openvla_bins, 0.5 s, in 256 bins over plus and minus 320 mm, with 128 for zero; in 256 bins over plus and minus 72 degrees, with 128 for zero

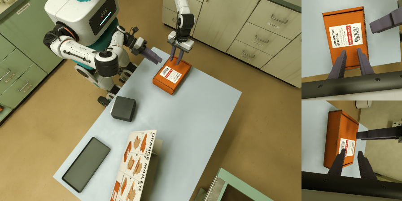R 42 -230 960, 80 47 37, 42 -2 -91, 36. L 142 -233 970, -7 47 88, -82 -53 22, 33. Base. Camera 955, -1 -35 -93

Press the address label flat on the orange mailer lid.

128 128 128 128 128 128 73 146 102 121 122 123 130 99 128 128 128
